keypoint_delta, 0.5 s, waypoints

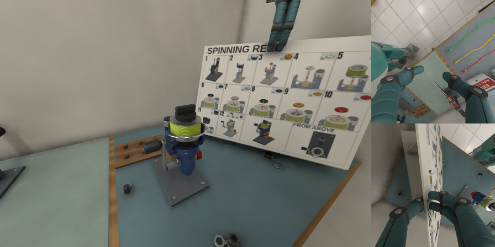R 239 -38 386, -3 100 -4, -47 -5 -88, 0, tips 0 -14 147, 12 -2 139, -12 -2 139. L -367 -63 -207, 0 100 1, -98 -1 21, 47, tips 0 27 145, 12 -26 147, -12 -48 147. Base. Head -46 26. Camera 272, 0 43 90, 100 0 0

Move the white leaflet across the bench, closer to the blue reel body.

R464499508498500505513500492t500529484i500486492m500486492 L500500500t500500499i500501500m500500500 B500500500
